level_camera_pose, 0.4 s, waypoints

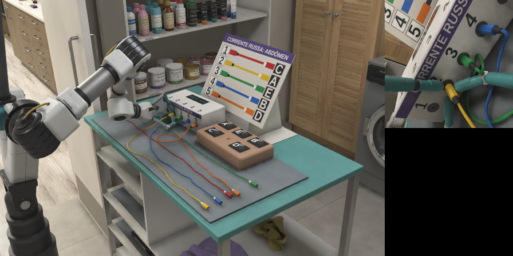R -104 789 1740, 73 36 58, -28 93 -22, 19, tips 0 -16 167, 13 9 167, -14 8 167. Base. Camera 832, -2 44 90, 100 4 0
R474697685573536558472593478019t500500500i500500500m500500500 B500500500

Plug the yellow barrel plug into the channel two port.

R474698685573536558472593478020i502499500
